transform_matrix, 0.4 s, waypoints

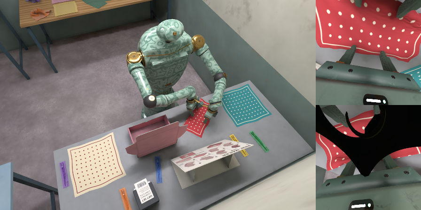R 457 85 837, 29 21 -93, 56 -83 -1, 70. L 543 143 834, -2 -1 -100, -55 83 0, 70. Base. Camera 1018 -470 2039, -50 22 -84, 39 92 1
right matrix: 0.772 0.563 0.294 0.457 0.523 -0.827 0.207 0.085 0.360 -0.006 -0.933 0.837; gripper: 0.070
left matrix: -0.832 -0.555 -0.017 0.543 -0.555 0.832 -0.014 0.143 0.022 -0.002 -1.000 0.834; gripper: 0.070
base: 0.000 0.000 0.000

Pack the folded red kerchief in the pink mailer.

right matrix: 0.773 0.562 0.294 0.457 0.523 -0.827 0.207 0.083 0.359 -0.006 -0.933 0.832
left matrix: -0.832 -0.554 -0.017 0.542 -0.554 0.833 -0.014 0.143 0.022 -0.002 -1.000 0.827
